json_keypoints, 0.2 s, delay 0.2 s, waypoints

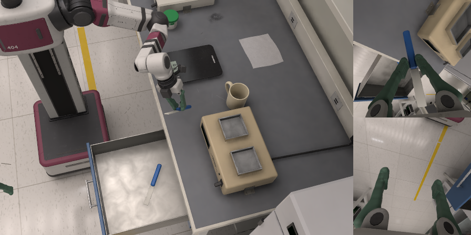R 562 -212 218, 0 0 -100, 0 100 0, 100. L 413 488 290, 35 28 -90, 50 75 43, 16. Camera 1093 244 1530, -45 16 -88, 26 96 4
{"right": {"points": [561.7, -211.9, 338.0, 561.7, -271.9, 218.0, 561.6, -151.9, 218.0]}, "left": {"points": [371.3, 455.3, 397.3, 422.3, 502.1, 297.6, 404.0, 474.7, 282.0]}}

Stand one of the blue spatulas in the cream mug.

{"right": {"points": [561.8, -212.2, 337.8, 561.8, -272.3, 217.8, 561.7, -152.3, 217.7]}, "left": {"points": [383.8, 508.1, 434.4, 433.6, 548.9, 332.7, 428.6, 530.7, 324.9]}}
